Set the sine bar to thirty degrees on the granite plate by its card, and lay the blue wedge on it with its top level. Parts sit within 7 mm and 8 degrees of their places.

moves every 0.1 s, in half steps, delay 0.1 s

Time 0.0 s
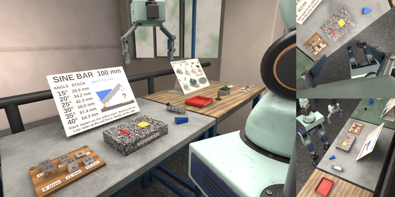C516 R500512392500600500595500532138e553419326

hold
B502498504
B506493515
B512485529
B518479542
B523474552
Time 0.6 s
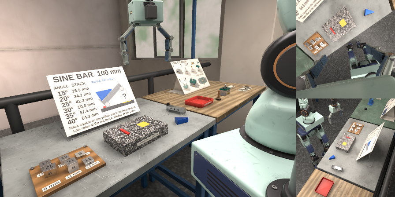C516 R498512393500600500592500539138e556419331

B526470560
B528469564
B528469564
B526471560
B523474553
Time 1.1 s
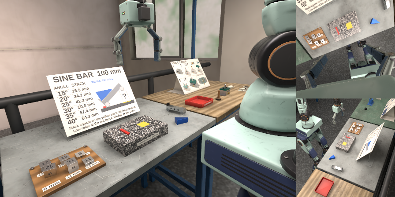C516 R490512396500600500580500560138e561419349

B518479543
B512486529
B506493516
hold
hold
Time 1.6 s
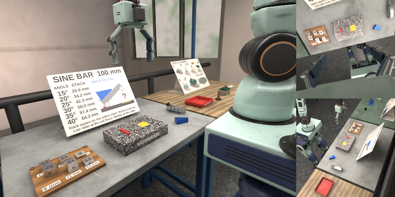C516 R486512396500600500574500567138e562419357

hold
hold
hold
R480516492500500500460
R454534483500500500460
R435550477500500500460
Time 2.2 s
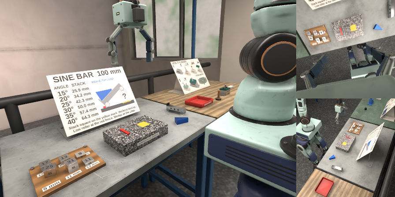C516 R484514395500600500574500567136e557419357

R427558473500500500460
R422560472501500502460
R422560472501500502460
R422560472500500503460
R421560470500502503467
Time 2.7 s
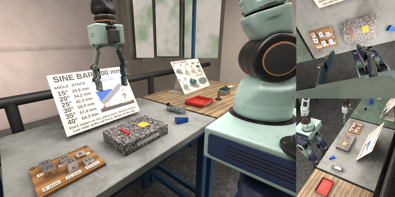C516 R463530388501600500574499567070e536426360

R422560472
R422560472
R421562470
R422560472
R422560472
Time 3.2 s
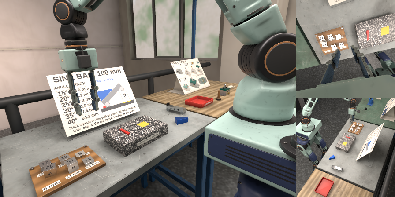C516 R442547380501600500575499567044e514438360

R423560471
R421560470
R420560473
R423560474
R426558474
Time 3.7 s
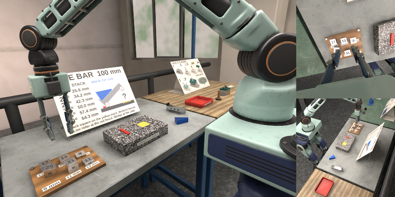C516 R420564372501600500575499567044e496458358

R441544478
R458530485
R478516493
hold
hold
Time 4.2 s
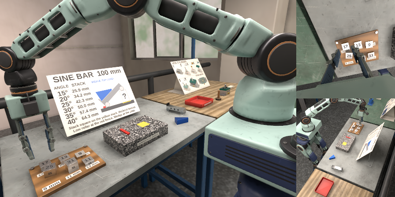C516 R408574368501600500575499567044e489470357

R500498500
R500502500
R498520501
R500536503
R501540502
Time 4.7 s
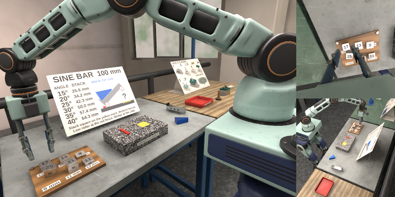C516 R408576368500600500574500567044e488472357

R501536502
R500532500
R499528498
R500516500
R500504500
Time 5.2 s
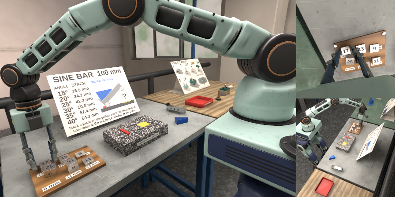C516 R409585368500600500574500567044e486476357

hold
hold
R500500500501502502460
R500500500500502500460
R500498500500500500460
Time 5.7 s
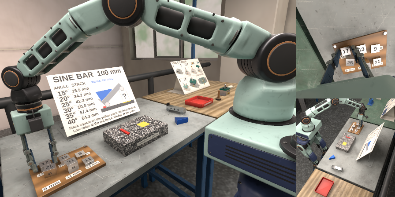C516 R409585368500600500575500566038e487476357

R498500501500500500462
hold
hold
R501496502
R508472504
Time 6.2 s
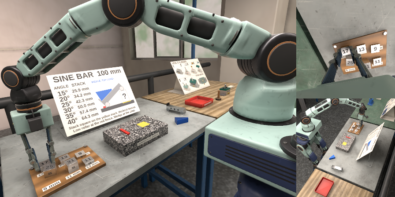C516 R409585369500600500575500566031e487475357

R521448512
R549452532
R574472550
R583484556
R585486558499498498500
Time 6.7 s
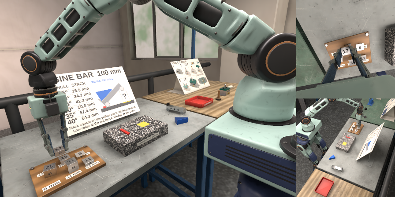C516 R423576378499600500575501566031e496458362

R586488557e544446521
R585488558
R586488560
R585488558
R586488557
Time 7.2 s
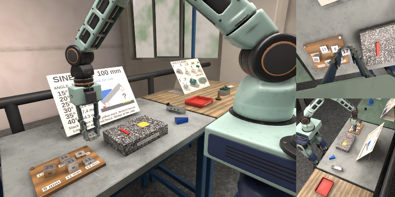C516 R447573394499600500574501567031e509444368

R587486558
R587486558
R587488558
R586488560
R585488558
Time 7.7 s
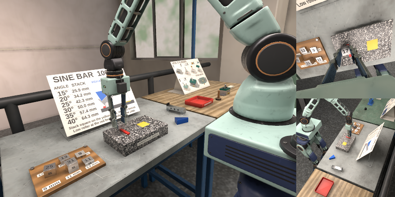C516 R472569410499600500575501567031e523435376

R583488556
R582492555
R564510543
R540528526502500499500
R516522513
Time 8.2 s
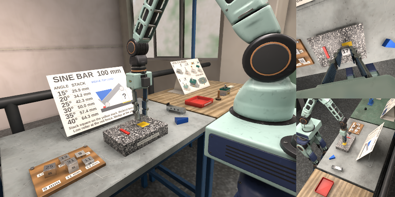C516 R490571422499600500574501567031e530433382

hold
hold
hold
R496514498
R495526496499502498500
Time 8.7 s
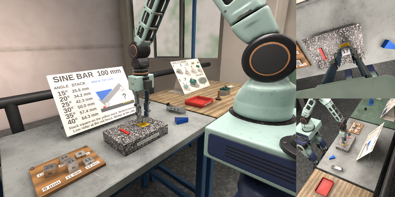C516 R491574422500600500575500567031e529434382

R495526496
R496516498
R499510498
hold
hold
R499510498501500502517
